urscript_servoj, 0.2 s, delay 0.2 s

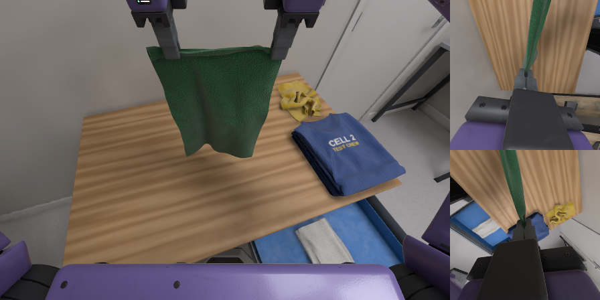R joints 128 30 94 86 -16 -138 23, 476 -103 1300, 21 0 -98, 98 0 21, 6. L joints 143 28 74 85 -14 -120 5, 477 102 1301, 21 -1 -98, -98 0 -21, 5. Torso joints 778. Base. Head 0 56. Camera 121 0 1482, 56 0 -83, 0 -100 0
servoj([2.2280, 0.5167, 1.6395, 1.4943, -0.2774, -2.4024, 0.3967]) # right
rq_move(238) # right
servoj([2.4942, 0.4900, 1.2847, 1.4911, -0.2408, -2.0911, 0.0890]) # left
rq_move(241) # left
set_torso([0.778])
set_base([0.000, 0.000, 0.0000])
set_head([0.0000, 0.9764])

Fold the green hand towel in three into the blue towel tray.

servoj([2.2278, 0.5199, 1.6401, 1.4964, -0.2768, -2.4034, 0.3951]) # right
servoj([2.4947, 0.4852, 1.2837, 1.4889, -0.2407, -2.0895, 0.0933]) # left
rq_move(255) # left
set_base([0.000, 0.000, -0.0716])
